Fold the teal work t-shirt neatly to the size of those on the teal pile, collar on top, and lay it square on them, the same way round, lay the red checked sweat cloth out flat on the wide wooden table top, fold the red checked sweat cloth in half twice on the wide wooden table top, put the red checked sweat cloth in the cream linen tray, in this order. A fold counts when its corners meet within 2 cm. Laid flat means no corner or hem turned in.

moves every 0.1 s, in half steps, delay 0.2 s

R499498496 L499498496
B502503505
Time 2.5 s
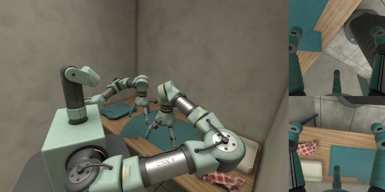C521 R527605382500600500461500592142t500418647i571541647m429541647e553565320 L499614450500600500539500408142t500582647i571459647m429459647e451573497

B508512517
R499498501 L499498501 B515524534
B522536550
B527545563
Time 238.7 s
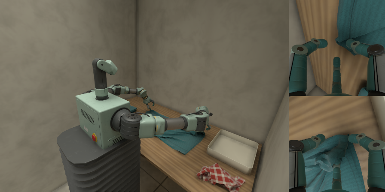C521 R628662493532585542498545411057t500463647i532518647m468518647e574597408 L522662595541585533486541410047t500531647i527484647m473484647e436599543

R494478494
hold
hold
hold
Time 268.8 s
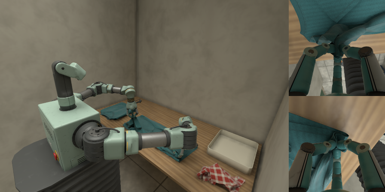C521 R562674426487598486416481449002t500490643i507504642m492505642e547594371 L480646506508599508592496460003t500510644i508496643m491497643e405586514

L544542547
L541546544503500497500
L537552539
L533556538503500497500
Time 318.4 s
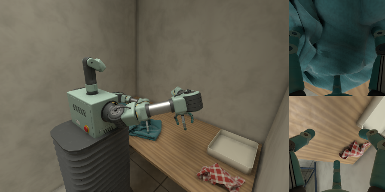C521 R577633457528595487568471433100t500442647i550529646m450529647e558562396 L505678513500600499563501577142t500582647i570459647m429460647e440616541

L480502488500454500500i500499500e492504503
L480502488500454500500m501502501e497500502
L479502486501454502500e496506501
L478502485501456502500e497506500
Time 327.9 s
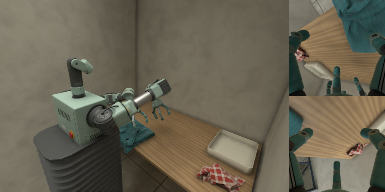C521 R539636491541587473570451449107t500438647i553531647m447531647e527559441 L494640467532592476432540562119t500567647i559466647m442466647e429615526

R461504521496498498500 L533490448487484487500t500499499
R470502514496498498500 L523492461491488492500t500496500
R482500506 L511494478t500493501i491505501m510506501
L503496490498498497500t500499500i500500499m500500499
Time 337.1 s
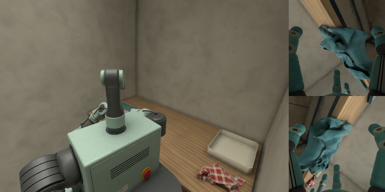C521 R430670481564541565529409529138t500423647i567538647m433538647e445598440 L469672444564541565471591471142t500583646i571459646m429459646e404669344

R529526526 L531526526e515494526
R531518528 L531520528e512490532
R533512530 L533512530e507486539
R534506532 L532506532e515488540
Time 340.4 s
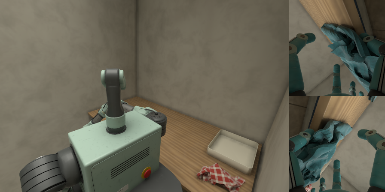C521 R443669493563543564530410531097t500442646i548528647m452528647e455593452 L480668456563543564469590469097t500557647i549472647m450471647e411664360

R498496498498500502500t500515499i483490497m517490497 L498498496t500501500i500500499m501501500
Rt500502500i498499500m502499500 L498498498498500502500t500499500i498501500m503502500
Rt500501500i498499500m502499500 L500500498t500497500i496502500m504502500
R502498498t500499500i505503501m495503501 Lt500490499i488507499m511507498
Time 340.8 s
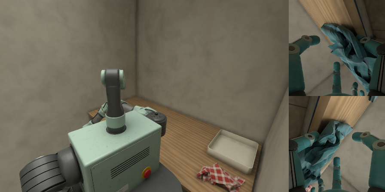C521 R442668493563544564531410531068t500455646i535520646m465520646e455592453 L480668456563544564469590469083t500552647i542476646m458475647e410664360

Rt500503500 Lt500497500i498501500m502501500
R502498498500500502500t500504500i500500501m501500500 L500498498t500496500i496503500m504503500
Rt500502500i495498499m505497499 Lt500490499i489507498m511507498
Rt500507499i488493498m512493498 Lt500498500i498502500m503501500
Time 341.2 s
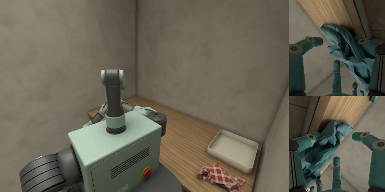C521 R442669493563545564531410532074t500454646i538522647m461522647e455592453 L480668456563545563468589468071t500547646i536479646m463479646e410664360

Rt500503500i497498500m503498500 Lt500500501i504497501m496498501
Rt500500501i504502501m496502501
Rt500498501
Li502499500m498499500
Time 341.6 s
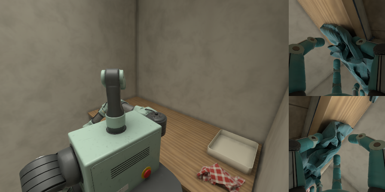C521 R442669493563545564532411532060t500459646i532518646m468518646e456592453 L480668456563545563468589468065t500543647i534480646m466480647e410664360

hold
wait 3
R506496501 L502498500
R510496503 L504498502t500500499
R513496506 L507498505
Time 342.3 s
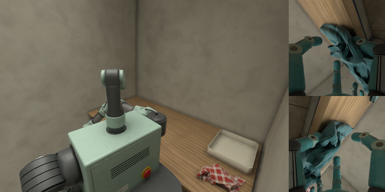C521 R442669493563545564532411532070t500457647i537521647m463521647e456592453 L480668456563545563468589468070t500543647i537478647m463479647e410664360

R515496508 L509496505
R515496508 L509496505500500502500e499492512
R513496506t500501500i499500500m501500500 L508496503t500497500i498501500m503501500
R508500503t500505499i494497499m506497499 L504498502t500495500i493504499m507504499
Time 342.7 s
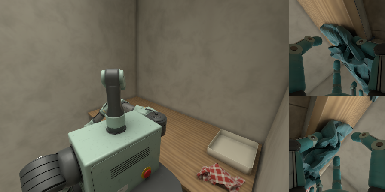C521 R444668495563545564532411532070t500457647i537521647m463521647e457592454 L481669457563545563468589468070t500543646i537478647m463479647e411664361

R504502498498500502500t500504500i497498500m503498500 L502502498t500497500i497502500m503501500
R500502496t500506499i493496499m507496499 L500504496498500502500t500495500i494504499m506504499
R500502496t500513497i484491495m516491495 Lt500484496i482510494m518511494
R498502496498500502500t500502500i498499500m502499500 L498502496498500502500t500474491i470517486m531518486
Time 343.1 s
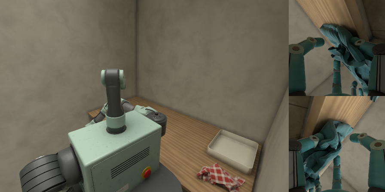C521 R446669495562546563532411532062t500461646i533519646m467519646e458591455 L482669458562546563468589468061t500540646i533481646m467481646e411663362

R498502496t500508499i491495498m509495498 L498502496498500502500t500473489i469518483m532518483
R498502496498500502500t500499502i504502503m496502503 L498504496t500484495i482510492m518510492
R498502496t500503500i496497500m504497500 L499504494498500502500t500494500i494503500m506503499
R498502496498500502500t500500501i502501502m498501502 L499504494t500499501i499500502m501500502
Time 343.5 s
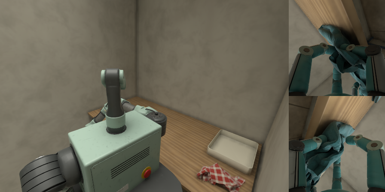C521 R445670495562547563533412534041t500469645i524514645m476514645e459592456 L481670457562547563467588466007t500516639i509496636m492496637e411663363

R499502494t500505498i494497498m506497498 L499502494498500502500t500505503i507495505m493495505
R499502494498500504500t500502501i499500501m501500501 L498502496t500509503i514491507m486491507
R499502494t500506499i492496498m508496498 L498502496498500502500t500543506i500499502m500499502
R498502496t500515495i481489491m519489491e504514502 L497502496t500529504i483510491m517510491
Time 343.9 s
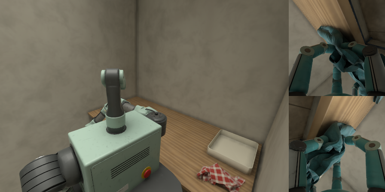C521 R445671495562548562534412535037t500472645i522513645m478513645e459592456 L481671457562549562466587465015t500519643i512493642m488493642e410663362

R498502496498500502500t500526487i470482480m530482480 L497502496498500504500t500503499i469518479m531518479
R498502496t500523488i474484481m526484481 L497502496t500482495i475515482m526515482
R500502496t500517492i481489488m519489488 L498502496t500479494i474511484m526511484
R498502496500500502500i481490488 L498504496t500482493i467511482m533511482
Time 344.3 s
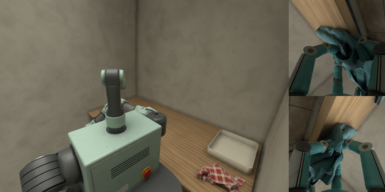C521 R444672494561550562535413536006t500485641i508504639m492504639e459593456 L480672456561550561465586464022t500542648i507502639m493502639e410662362

R499502494498500502500t500517491i480489487m519490487 L499504494498500502500t500487494i465510480m534510480
R499502494t500519490i478488485m521489485 L499502494t500488495i463511476m537511476
R499502494498500502500i478488484 L499502494t500487495i462510472m538510472
R498502496t500520489m522488484 L497502496498500502500t500485494i462510470m538510470
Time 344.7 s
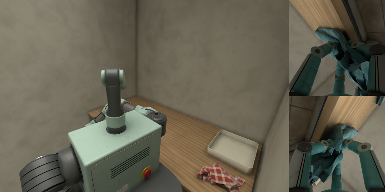C521 R444673494560551561536414536006t500485643i508504641m492504641e460594456 L480673456560551561464586464017t500528643i507508645m493508644e410662362

R498502496500500502500i477488483 L497504496t500484494i462510469m538509469
R498502496498500502500t500520488 L497502496498500504500i462510468
R498502496t500521488i477487483 L499502494t500484493
R498502496498500504500m523487483 L499502494
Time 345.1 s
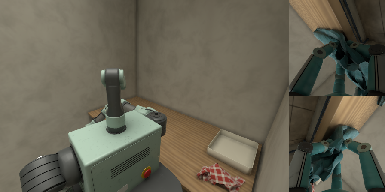C521 R444674493560552561537415537006t500485644i508504642m492504641e460594456 L480674456560552560463585463017t500528644i507508646m494509646e409662362

R499502494i477487482 L499504494498500502500
Ri476487482m523487482 L498502496
R498498496
Rt500522487
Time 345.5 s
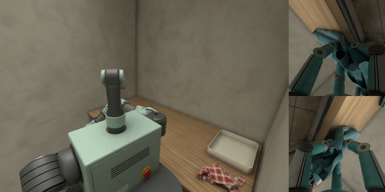C521 R443675493559554560538416538005t500485644i508504642m493504642e460595457 L479674455559554560462584462017t500528644i507508646m494509646e409662362

R500496498 L500496498
R502486498 L502486500
R504474500498500502500i476487481 L504474502498500502500
R506458503 L507460505498500504500
R507450505496500503500 L511450507498500504500
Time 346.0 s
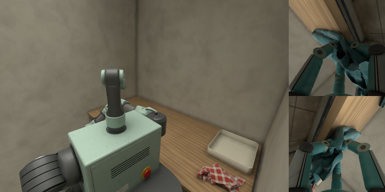C521 R443674493559554560538416538005t500485644i508504642m492504642e460595457 L479674455559554560462584462017t500528644i507508646m494509646e409662362

R509446505 L513446508498500504500e493466543
R509446505496502503500 L513444510496500503500t500484493e492464545
R507450505498502504500 L511450507496500503500
R505458505 L509458507
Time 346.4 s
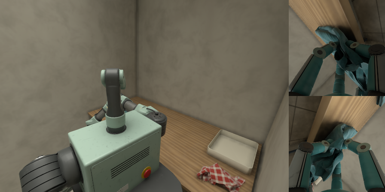C521 R444668494558556559539417540005t500485644i508504642m492504642e463588459 L481668457558556559461583460017t500528644i507508646m493509646e409658368

R504470500 L506472503
hold
R500492496500500500500 L500492496
hold
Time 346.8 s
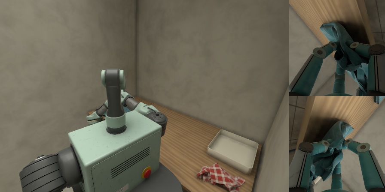C521 R445661495557558558541418541005t500485644i508504642m492504642e466581461 L482661458557558558459581459017t500528644i507508646m493509646e409654373

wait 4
L498496498
hold
hold
hold
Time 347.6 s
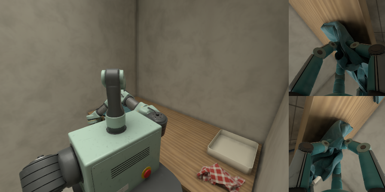C521 R445660495557558558541419541005t500485644i508504642m492504642e466581461 L482660458557558558459581459017t500528644i507508646m493509646e408654374

hold
R502486498498500502500 L500486498498500502500
R502472500 L502472498498500504500
R504450502496500503500 L506450501495500505500
R506434503495500505500 L508434503495500505500
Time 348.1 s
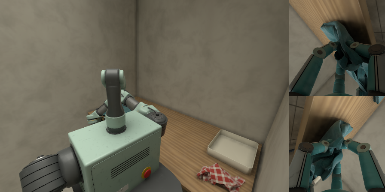C521 R445660495557558557541419541005t500485644i508504642m492504642e466581461 L482660458557559557459581458017t500528644i507508646m493509646e408653374

R507416505493500507500 L507416505493500507500
R509404505493500509500 L507406505493500507500
R509398507491500509500e545432510 L509398505491500509500
R509396505491500509500 L509396505491500509500
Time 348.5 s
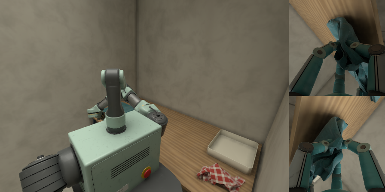C521 R446649496555562556544422544005t500485644i508504642m492504642e470573462 L483649459555562556456578456017t500528644i507508646m493509646e408646381

R509396505491500509500 L509396507491500509500
R511396507491500507500 L509396507491500509500
R509396507491502507500 L509396505491500509500
R509396507491502507500 L509396505491500509500
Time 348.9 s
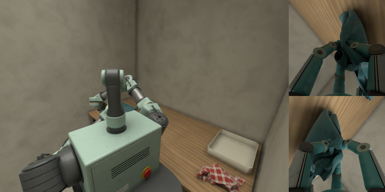C521 R448632497551568552548427548005t500485644i508504642m492504642e479560463 L485632461552568552452573452017t500528644i507508646m493509646e408631391

R509396505491502509500 L509396505491500509500e509382541
R509396505493500509500 L509396507491500509500e506374535
R509396505493500509500 L509396507493500509500e507376527
R509398505493500507500m524487482 L509398505493500507500e515380522
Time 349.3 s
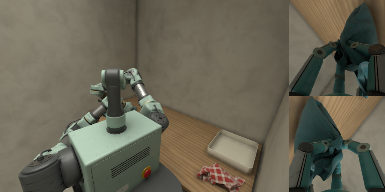C521 R449616499548573548552432552005t500485644i508504642m492504642e485549462 L486616462548573548448568448017t500528644i507508646m493509646e410613400

R509404505491500507500 L509404505493500507500e514386514
R509414505493500507500 L508414503493500505500e517394508
R506432503493500505500 L506430503495500505500
R504450502 L504450500496500503500
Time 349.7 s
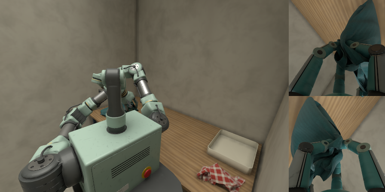C521 R451599500545578545555437555005t500485645i508503642m493503642e491539458 L488599464544578545445563445017t500528644i507508646m493509646e412592404

R502468498498500502500 L502468500
hold
hold
hold
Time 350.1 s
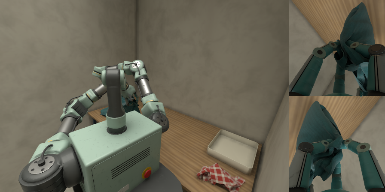C521 R451592501543580543556439557005t500485645i508503642m493503642e493535456 L488592464542580543444560443017t500528644i507508646m493509646e414580404

hold
hold
hold
R498496496
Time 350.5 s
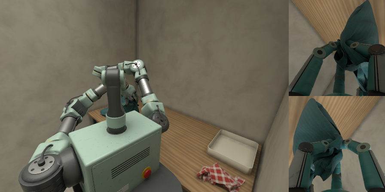C521 R451592501543580543556440557005t500485645i508503642m493503642e494535456 L488591464543580543444560443017t500528644i507508646m493509646e414580404

hold
hold
hold
hold
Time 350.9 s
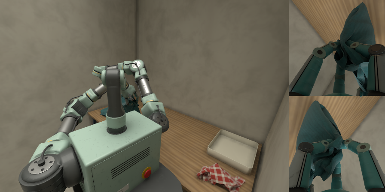C521 R451591501543580543556440557005t500485645i508503642m493503642e493535456 L488591464543580543444560443017t500528644i507508646m493509646e414580404

B503501495
B509504486
B516507474
B523511462
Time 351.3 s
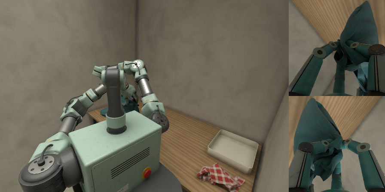C521 R452591501543580543557440556005t500485645i508503642m493503642e493535456 L489591464543580543443560444017t500528644i507508646m493509646e414580404

B530513452
Rt500523486 B537515442
B542517434
B546518426
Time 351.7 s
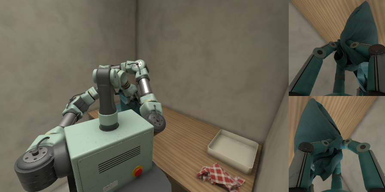C521 R460591509548580537562439549005t500485645i508503642m493503642e495535458 L492591468547580537438560450017t500528644i507508646m493509646e412580415

B550519421
B552520417
B553521415
Rm523487481 B554521414
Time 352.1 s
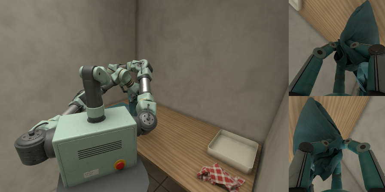C521 R478591520554580527571440535005t500485645i508503642m493503642e502535463 L501591473554580527429560465017t500527644i507508646m493509646e411580437

B553520416
B551519419
B548518425
B544518431
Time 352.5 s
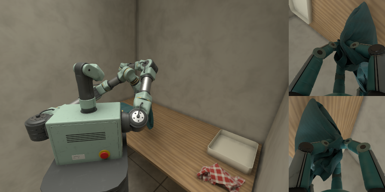C521 R500591528559580513578439517005t500485645i509503642m493503642e510535467 L511591477559580513422560482016t500527644i506508646m494509646e416580463

B538516438
Ri475488481 L496496493 B532514447
B526511458
B519508469
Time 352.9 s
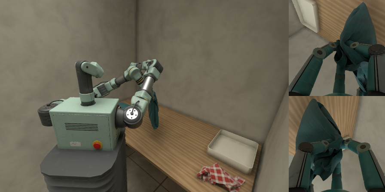C521 R519592531560580502580440502005t500485645i509503642m493504642e518535468 L521592479560580502420560497016t500527644i506508646m494509646e425580484

B512505480
hold
B502501498
B501500499
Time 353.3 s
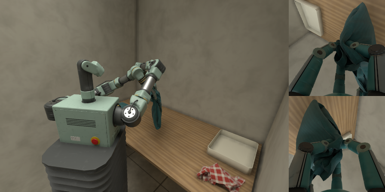C521 R527592531560580497580440496005t500485645i509503642m493504642e522534468 L525592478560580497420560504016t500527644i506508646m494509646e430580493

B502501497
B503502495
B504502493
B505502492
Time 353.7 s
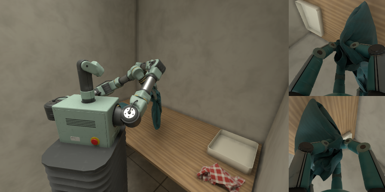C521 R528591530560580497580440495005t500485645i509503642m493504642e522535469 L525591478560580497420560504016t500527644i506508646m494509646e431580493

B506502491
B506503490
B507504488
B508504487
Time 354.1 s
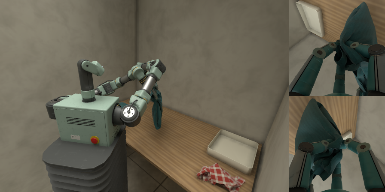C521 R530592530560580495579440494005t500485645i509503642m493504642e522535469 L526592478560580495421560506016t500527644i506508646m494509646e432580496

B509504486
B509504486
B509504485
B509504484
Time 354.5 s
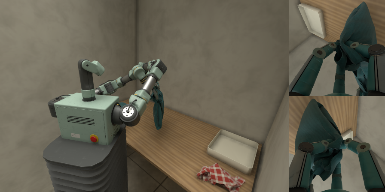C521 R534591530560580493579440491005t500485645i509503642m493504642e524535469 L528591478560580493421560509016t500527644i506507646m494509646e434580499

B510505483
B511505483
B511505483
B510505483
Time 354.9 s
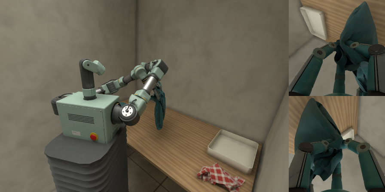C521 R538591529560580490579440487005t500485645i509503642m493504642e525535468 L530592477560580490421560513016t500527644i506507646m494510646e437580502

B510505483
B511504483
B511504483
B510505483
